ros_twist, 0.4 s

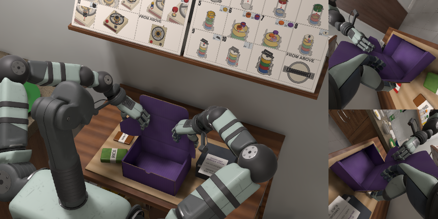R 516 -99 182, 20 -1 -98, 3 100 0, 49, tips 12 8 105, 18 70 106, 3 69 105, -10 70 102. L 516 92 184, 20 1 -98, -2 100 0, 49, tips 13 -8 105, 18 -70 106, 3 -69 105, -11 -70 102. Base. Camera -416 -463 1286, 65 31 -69, 43 -91 -1

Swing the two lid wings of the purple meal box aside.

right_twist: {linear: {x: -0.027, y: 0.112, z: -0.001}, angular: {x: 0.00, y: 0.01, z: -0.09}}
right_gripper: {position: 0.047}
right_thumb: {thumb_x: -0.001, thumb_y: 0.003, thumb_z: 0.000}
right_index: {index_x: 0.000, index_y: 0.000, index_z: 0.000}
right_middle: {middle_x: 0.000, middle_y: 0.000, middle_z: 0.000}
right_ring: {ring_x: 0.000, ring_y: 0.000, ring_z: 0.000}
left_twist: {linear: {x: -0.026, y: -0.112, z: 0.000}, angular: {x: 0.00, y: 0.00, z: 0.08}}
left_gripper: {position: 0.047}
left_thumb: {thumb_x: -0.001, thumb_y: -0.003, thumb_z: 0.000}
left_index: {index_x: 0.000, index_y: 0.000, index_z: 0.000}
left_middle: {middle_x: 0.000, middle_y: 0.000, middle_z: 0.000}
left_ring: {ring_x: 0.000, ring_y: 0.000, ring_z: 0.000}
cmd_vel: {linear: {x: 0.000, y: 0.000}, angular: {z: 0.000}}
